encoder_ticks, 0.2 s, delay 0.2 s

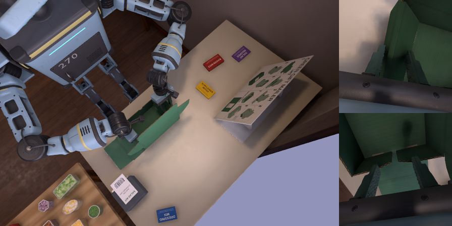R joints 92 22 -91 92 74 -83 -18, 474 -70 87, 2 0 -100, 100 -2 2, 58. L joints 81 42 -86 110 50 -70 73, 479 157 64, 32 -13 -94, 0 -99 13, 37. Torso joints 469. Base. Camera 808 -20 1049, -28 16 -95, 68 73 -9
3093,2298,1009,3095,2885,1104,1849,58,2965,2530,1067,3297,2620,1257,2879,37,469,0,0,2048

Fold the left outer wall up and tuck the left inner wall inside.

3080,2294,1000,3077,2880,1114,1839,60,2935,2512,1004,3323,2387,1230,2981,18,469,0,0,2048
